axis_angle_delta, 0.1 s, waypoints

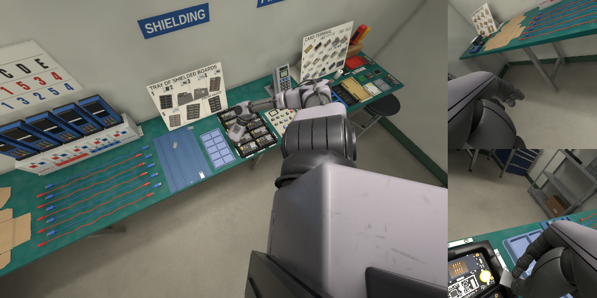R 202 -486 48, 0 0 -100, 32 95 0, 0, tips 15 38 124, 21 54 125, 5 44 64, -12 41 58, -28 39 52. L 299 359 194, 0 0 -100, -100 0 0, 96, tips 15 12 123, 26 -105 124, 5 -106 125, -16 -106 122, -40 -102 103. Base. Head -76 66. Camera 174 -58 900, 10 -40 -91, -97 -24 0

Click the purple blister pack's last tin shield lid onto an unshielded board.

right position: -1.0 -0.1 -0.1; rotation: 0.00 -0.01 1.00 7.0; thumb: 0.1 0.7 -0.2; index: 0.0 -0.6 -0.2; middle: 0.0 0.0 0.1; ring: 0.0 0.0 0.1; little: 0.0 0.0 0.0
left position: 0.0 0.0 0.0
base: 0.0 0.0 0.0
head: 0.8 0.0
